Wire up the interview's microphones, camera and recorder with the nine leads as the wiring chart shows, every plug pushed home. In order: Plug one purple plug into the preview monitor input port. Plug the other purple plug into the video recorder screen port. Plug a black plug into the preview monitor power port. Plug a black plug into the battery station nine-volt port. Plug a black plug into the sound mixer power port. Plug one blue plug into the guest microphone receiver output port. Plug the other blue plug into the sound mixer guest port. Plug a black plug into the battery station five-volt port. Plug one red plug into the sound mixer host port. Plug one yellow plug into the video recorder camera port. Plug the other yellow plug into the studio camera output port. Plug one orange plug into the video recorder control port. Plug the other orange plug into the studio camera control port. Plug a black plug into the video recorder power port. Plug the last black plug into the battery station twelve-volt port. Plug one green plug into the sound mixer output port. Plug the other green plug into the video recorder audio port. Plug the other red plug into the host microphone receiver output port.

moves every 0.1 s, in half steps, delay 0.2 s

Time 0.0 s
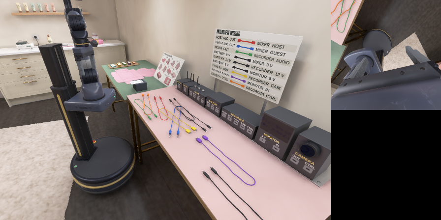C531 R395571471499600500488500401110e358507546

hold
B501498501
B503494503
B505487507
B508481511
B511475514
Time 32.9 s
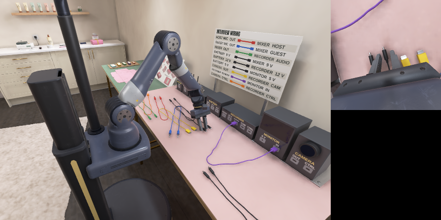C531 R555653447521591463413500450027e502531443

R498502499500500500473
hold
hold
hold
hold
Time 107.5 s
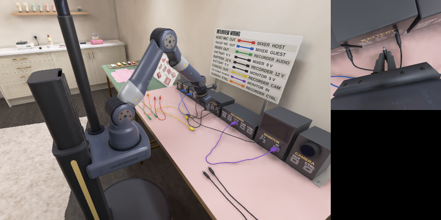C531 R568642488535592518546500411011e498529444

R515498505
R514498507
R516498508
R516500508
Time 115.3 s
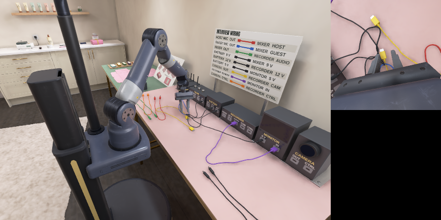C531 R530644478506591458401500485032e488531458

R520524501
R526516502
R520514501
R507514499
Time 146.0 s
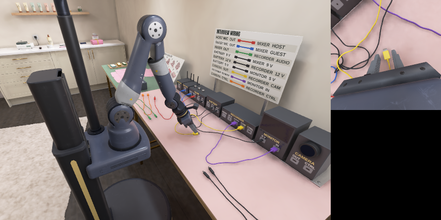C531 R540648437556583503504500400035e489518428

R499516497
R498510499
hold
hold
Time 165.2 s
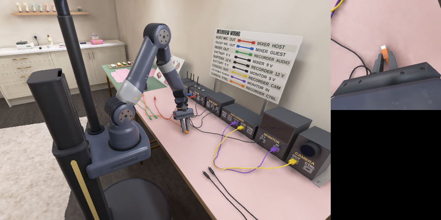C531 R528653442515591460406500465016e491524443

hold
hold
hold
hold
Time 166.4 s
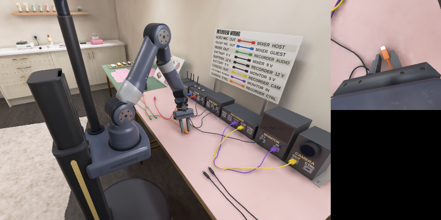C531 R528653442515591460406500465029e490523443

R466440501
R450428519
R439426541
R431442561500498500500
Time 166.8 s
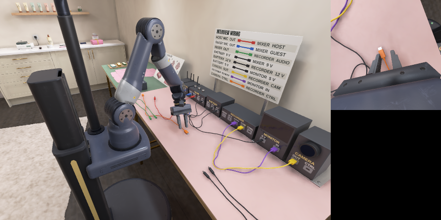C531 R522642442515591460406500465029e478515437

R423462575500496500500
R421486581
R418502586501498503500
R420516587501498503500
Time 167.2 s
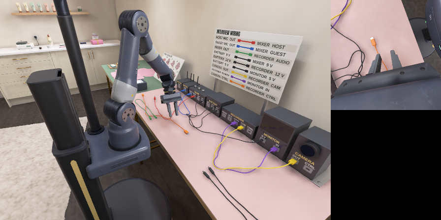C531 R507631456517590461407501463029e466512438

R423526580499498502500
R431530570499498502500
R440532559502498501500
R454528546
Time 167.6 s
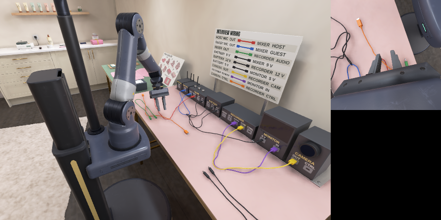C531 R490635474517590460408500461029e461516450

R470520532
R486510513
R496504503
hold
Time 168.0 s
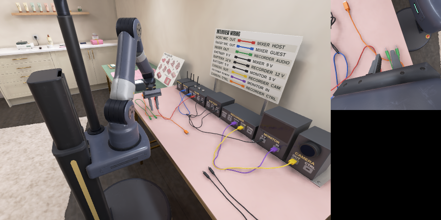C531 R482640483517590461408500460029e459519457

hold
R500520496500492500494
R502540492500484500500
R502550492500486500500
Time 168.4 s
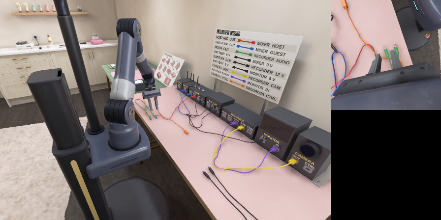C531 R481642483518591462409500458024e459520458

R500548496500492500500
R501538498500496500500
R501524498
R501512498
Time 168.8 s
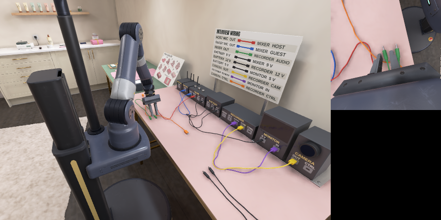C531 R482652482521590462412500452023e460525465

R499506497
hold
R501502498
hold
hold
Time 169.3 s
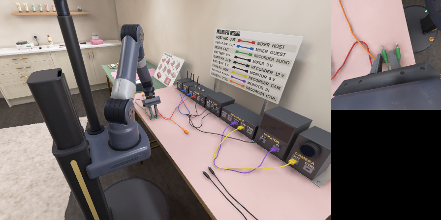C531 R482653482521590463412500452023e461526466

R499502497502500501477
hold
R501502498
hold
hold
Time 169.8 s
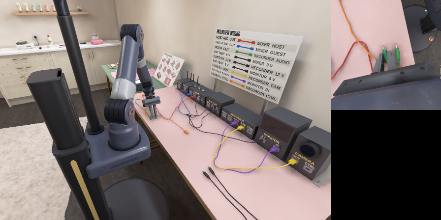C531 R481653482520591463412500452011e461526466

hold
hold
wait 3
R503482499500498500500
R505462503500494500500
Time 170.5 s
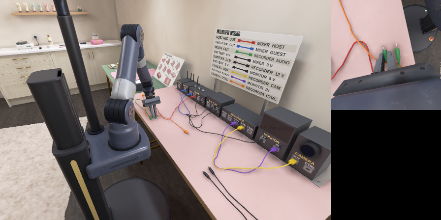C531 R481653482520591463412500452011e461526466

R516454522500478500500
R529458544500462500500
R541474566501450498500
R549492576501444498500
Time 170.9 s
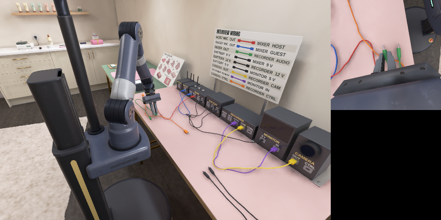C531 R484646486524591466419500442011e459522461

R545512575500448500500
R537524559500456500500
R521532533501474498500
R509536513
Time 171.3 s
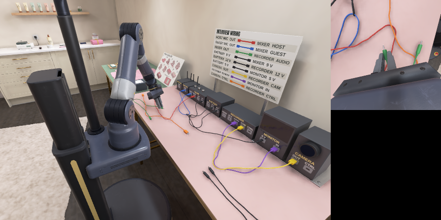C531 R493646501535591477446499416011e461526466

R503528504
R501516498
R499508497502498501500
R499504497
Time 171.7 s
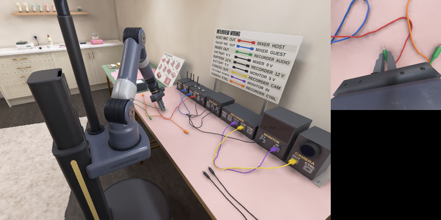C531 R496652505538590480453500412011e462530470

R501502498500500500500
hold
R499498497
hold
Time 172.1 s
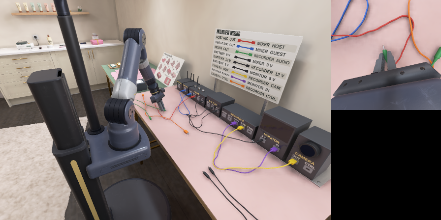C531 R496653505537591480454500411011e462530471

hold
hold
R501500498500500500521
hold
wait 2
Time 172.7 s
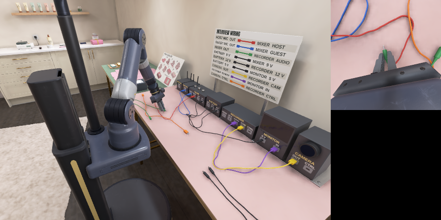C531 R496653505537591480454500411020e462530471

hold
hold
R496492495
R489480495
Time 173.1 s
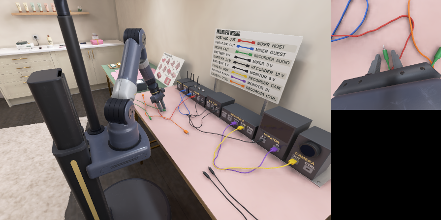C531 R496653505537591480454500411032e462530471

R479460496
R469438500502498501500
R462430512504486506500
R461436532505464516500
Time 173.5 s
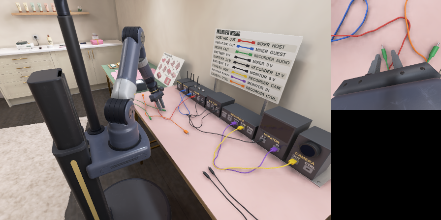C531 R492647504538591481454500411032e459525465

R464448544507448522500
R468464549506442523500
R468476549503440524500
R467484551500440522500
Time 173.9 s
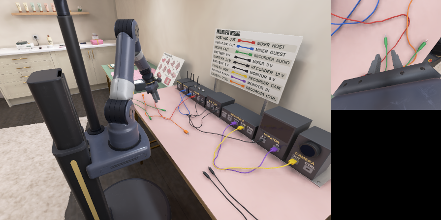C531 R484635512530595494481500402032e456519456

R466488552499440520500
R466494550495440518500
R466496552495436513500
R466500552498436508500
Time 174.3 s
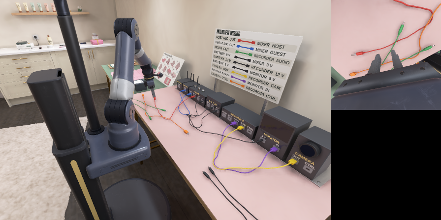C531 R477632523515599504526500403032e457520458

R466502552500436504500
R466502552503436499500
R470504554507438495500
R470506554511438492500
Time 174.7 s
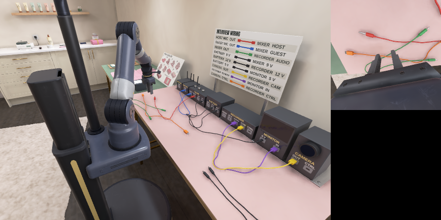C531 R470632535507600506568500426032e455524465

R470508554515438492500
R470510554520440492500
R471512553522440493500
R469516552522440496500
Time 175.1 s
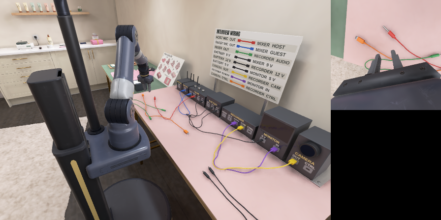C531 R463634548507598518594500465032e453527469

R469518552523444498500
R466524552524448501500
R470524550519462503500
R476524539510480503500
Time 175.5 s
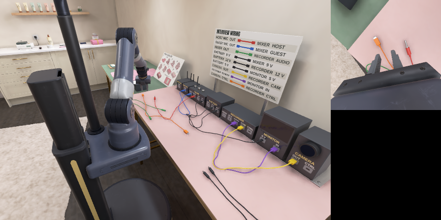C531 R456638560498594535600500508032e453532474

R483518525
R492506512
R497498501502500501500
hold
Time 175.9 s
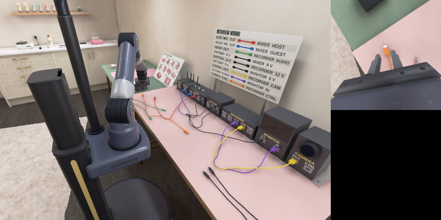C531 R452643567491591540598500521032e452536478

hold
R499516502
R498534504
R498544504500502500500
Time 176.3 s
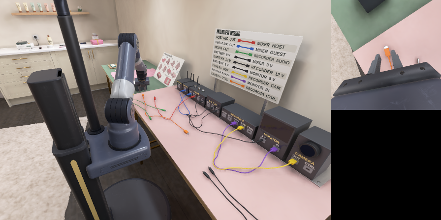C531 R451643568491591541598500522032e452537479

R500538500
R501528498
R501516498
R501510498
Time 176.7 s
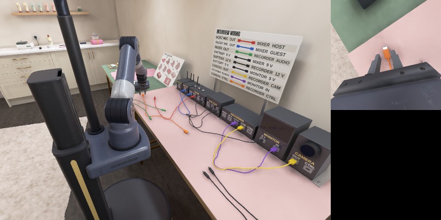C531 R451652568491591541598500521032e452541483

R499506497
hold
hold
R499500497500500500468
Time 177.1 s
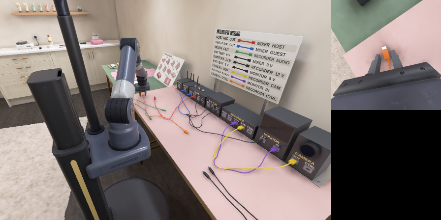C531 R451653569491591541598500521032e452542483

R499498497
hold
hold
hold
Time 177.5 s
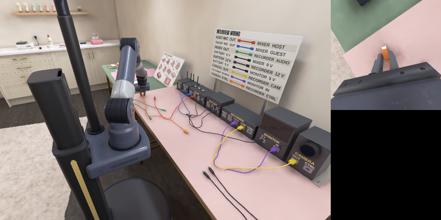C531 R451653568491591541598500521016e452542483

R501498498
hold
hold
hold
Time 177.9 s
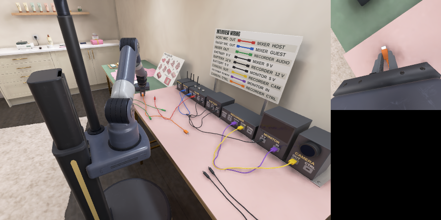C531 R451653568491591541598500521016e452542483

R509476496
R520454492
R540434487
R559424481500504500500
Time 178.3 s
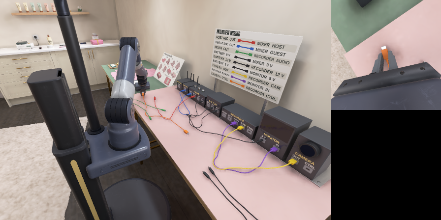C531 R453649568491591541598500521016e453539481

R578418475500510500500
R589418467500514500500
R592426460500518500500
R596434453501522498500
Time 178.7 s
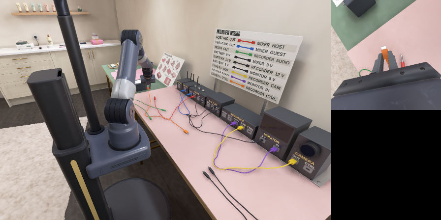C531 R469632563494591542599500514016e459530471

R600444441501524498500
R599454434500524500500
R600458428500524500500
R597464424500524500500
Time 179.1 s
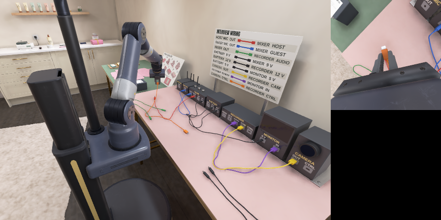C531 R490620550501590543600500497016e465521458

R595466423500524500500
R596466421501524498500
R594470418501522498500
R593476410500524500500
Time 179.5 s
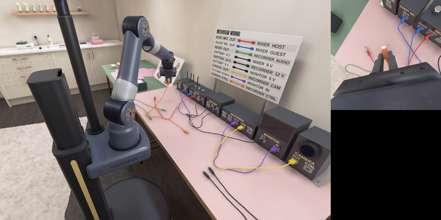C531 R511612534509590543598500479016e469516447

R585486404498524499500
R576496400498524499500
R570504390501524498500
R564510387501524498500
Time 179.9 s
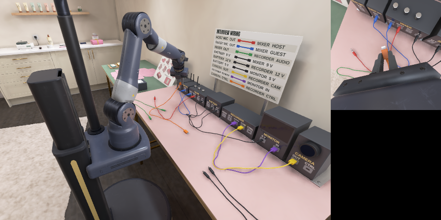C531 R529609514516590541593500463016e471513436

R562512388498524499500
R563512386498524499500
R560514387500524500500
R561514385500524500500
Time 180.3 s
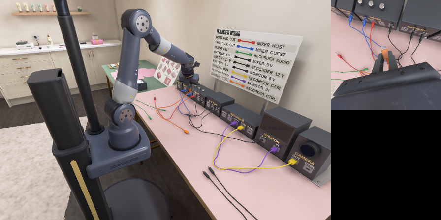C531 R543611489523590537585500447016e472511428

R560514387499524497500
R563516386499524497500
R564522389500524500500
R567528391500524500500
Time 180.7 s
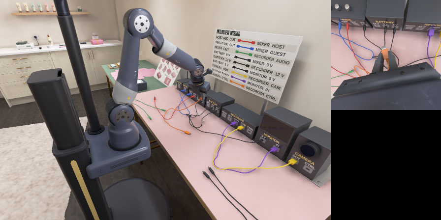C531 R556615465530589533574500433016e476511421

R568534393498524499500
R569540396498524499500
R570544403499524497500
R572548407499524497500
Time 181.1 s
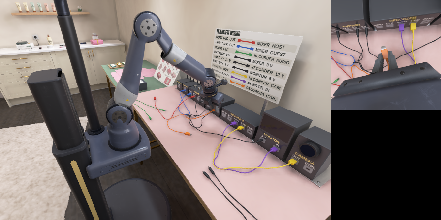C531 R570622442535589528561500421016e486515416

R578552414500520500500
R580554426500516500500
R583556452499510497500
R581554483499506497500
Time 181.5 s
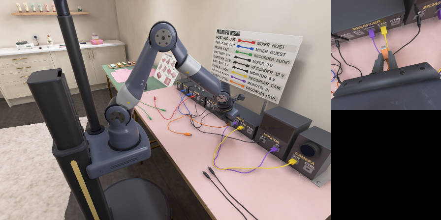C531 R587633423539589522548501413016e502524411

R565544504
R543528513
R521512511
hold
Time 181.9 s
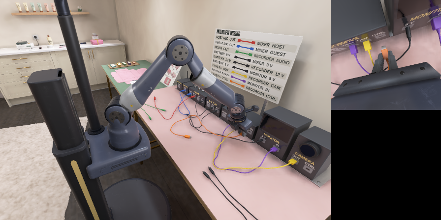C531 R601642422540589521546500411016e514534410

R499498502
hold
hold
hold
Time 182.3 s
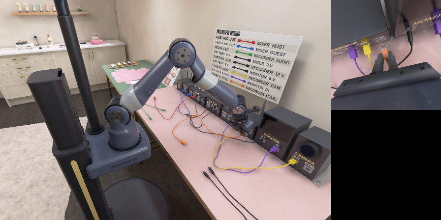C531 R602643422540589521546500411016e515535410

R504498505
R511500510
R512500511
R513498509
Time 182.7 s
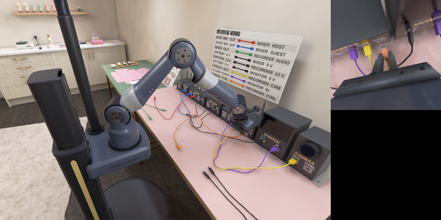C531 R603643423540589521546500411016e516536411

R513498509
R514498507
R514498507
R517498511
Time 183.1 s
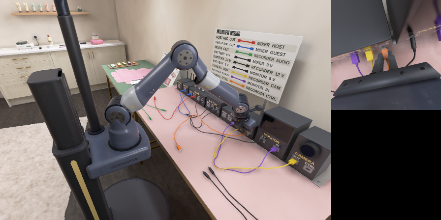C531 R606643425540589521546500411016e517538412

R515498510
R513498509
hold
hold
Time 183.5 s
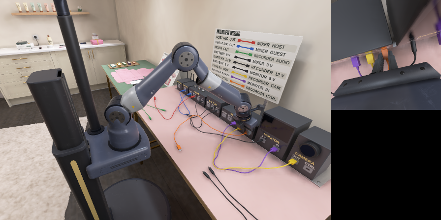C531 R608643426539590520546500411016e518539412

R502498501
R496498498
R495498497
hold
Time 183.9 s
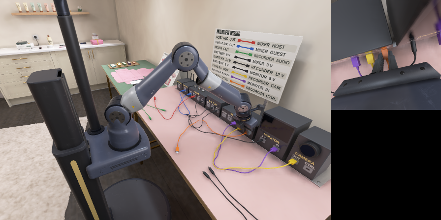C531 R608643426540589521546500411016e518539412

hold
hold
R494498499500500500515
hold
hold
